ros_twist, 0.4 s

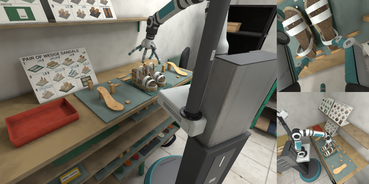R 535 119 218, 19 10 -98, 82 54 22, 158, tips 0 -119 127, 48 -16 147, 69 95 129, -69 95 129, -48 -16 147. Base. Camera -402 577 543, 79 -35 -51, -39 -92 2

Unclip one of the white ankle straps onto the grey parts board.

twist: {linear: {x: 0.085, y: -0.150, z: 0.000}, angular: {x: 0.09, y: -0.04, z: -0.44}}
gripper: {position: 0.158}
thumb: {thumb_x: 0.000, thumb_y: 0.000, thumb_z: 0.000}
index: {index_x: 0.000, index_y: 0.000, index_z: 0.000}
middle: {middle_x: 0.000, middle_y: 0.000, middle_z: 0.000}
ring: {ring_x: 0.000, ring_y: 0.000, ring_z: 0.000}
little: {little_x: 0.000, little_y: 0.000, little_z: 0.000}
cmd_vel: {linear: {x: 0.000, y: 0.000}, angular: {z: 0.000}}
